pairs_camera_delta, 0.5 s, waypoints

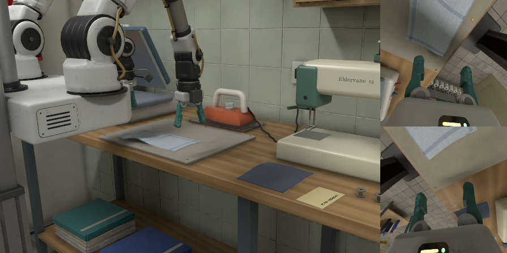R 0 -16 1171, 4 97 25, 83 -17 53, 72. L -215 -70 1342, 2 97 23, -45 21 -87, 72. Camera 395, -3 -97 -25

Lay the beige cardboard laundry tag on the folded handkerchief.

R: position x=+134 y=+38 z=-135 rotation rx=+3.9 ry=+33.9 rz=+7.2 | L: position x=-50 y=-31 z=+16 rotation rx=+0.1 ry=-15.1 rz=-3.9
